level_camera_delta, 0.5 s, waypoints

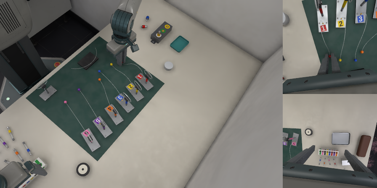R -284 719 10, 0 100 0, -69 0 -72, 128. L -16 856 565, -1 100 0, -69 -1 -73, 11. Camera 869, 8 90 42, 100 -9 0

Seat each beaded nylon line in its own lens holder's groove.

R500500500500500500500 L499419508500498500499
